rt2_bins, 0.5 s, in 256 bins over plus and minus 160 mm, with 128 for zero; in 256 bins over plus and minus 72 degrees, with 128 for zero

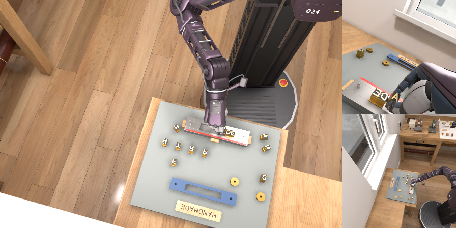R 402 -261 74, 23 27 -93, 96 -23 17, 7, tips 13 25 104, 13 50 105, 5 38 53, -9 36 47, -18 35 42. Base. Camera 722 -423 1071, -35 0 -94, -2 100 0

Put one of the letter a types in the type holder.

0 128 128 122 129 133 128 255 128 128 128 128 128 128 128 128 128 128 128 128 128 128 128 128 128 128
